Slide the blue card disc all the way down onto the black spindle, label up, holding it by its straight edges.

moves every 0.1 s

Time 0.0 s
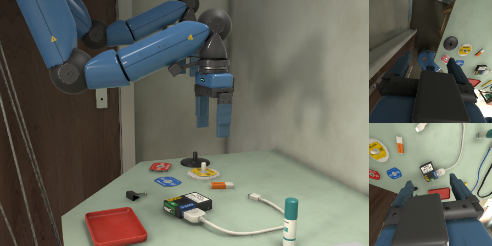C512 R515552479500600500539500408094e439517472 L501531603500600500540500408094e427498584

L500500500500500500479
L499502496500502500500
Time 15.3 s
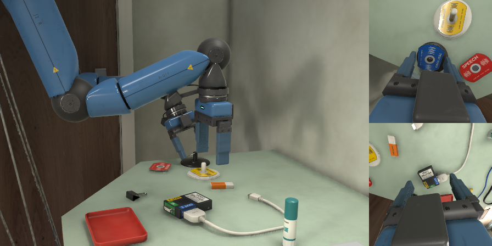C512 R515567479500600500539500408094e439533472 L507591568541587473415525453071e405530574

L500499500500500500497
hold
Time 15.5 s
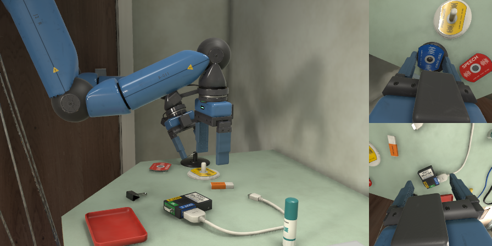C512 R515567479500600500539500408094e439533472 L507591568541587473415525453068e405529574

L500500500500500500497
L500500500
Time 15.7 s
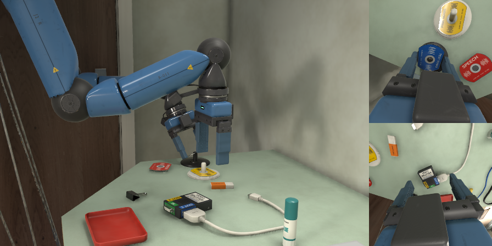C512 R515567479500600500539500408094e439533472 L507591568541587473415525453065e405529574

L500500500500500500497
hold
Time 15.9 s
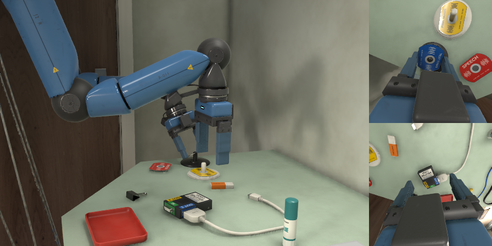C512 R515567479500600500539500408094e439533472 L508591568541587473415525453062e405529574

L500499500500500500497
hold
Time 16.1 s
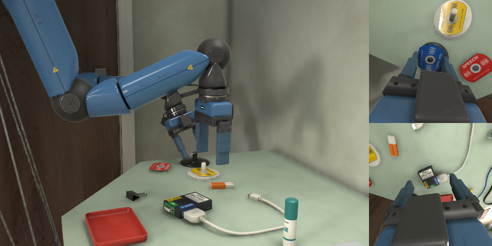C512 R515567479500600500539500408094e439533472 L508591568541587473415525453060e405529574

L500500500500500500497
hold
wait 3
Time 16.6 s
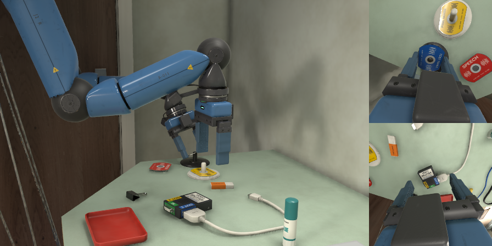C512 R515567479500600500539500408094e439533472 L508591568541587473415525453060e405529574

L500500500502500503500
L500500500504500507500
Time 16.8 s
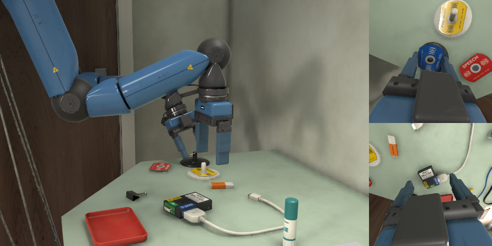C512 R515567479500600500539500408094e439533472 L508591568540588474415524454060e406529574

L500500500507500510500
L500500500509500512500
